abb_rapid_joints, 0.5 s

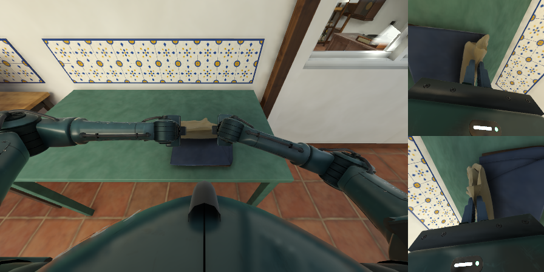R joints 52 27 -71 108 16 -84 -18, 531 -72 951, 71 2 -71, -71 2 -70, 6. L joints 76 36 -99 112 27 -74 0, 527 112 950, 70 0 -71, 71 0 70, 8. Torso joints 455. Base. Head 0 48. Camera 108 0 1382, 67 0 -74, 0 -100 0
T_ROB_R: MoveAbsJ [51.9,27.2,-70.7,108.1,15.7,-83.7,-18.2], vmax, fine, tool0;
T_ROB_R: g_MoveTo 6.2;
T_ROB_L: MoveAbsJ [76.1,35.8,-99.2,111.8,27.2,-74.1,0.3], vmax, fine, tool0;
T_ROB_L: g_MoveTo 7.8;
Set_torso [455.5];
Set_base [0.0,0.0,0.0];
Set_head [0.1,48.0];

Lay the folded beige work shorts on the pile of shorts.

T_ROB_R: MoveAbsJ [46.9,28.9,-74.7,111.7,4.5,-82.1,-12.9], vmax, fine, tool0;
T_ROB_R: g_MoveTo 5.2;
T_ROB_L: MoveAbsJ [71.1,36.0,-102.5,115.3,14.1,-77.1,7.0], vmax, fine, tool0;
T_ROB_L: g_MoveTo 5.7;
Set_base [0.0,-0.1,0.0];
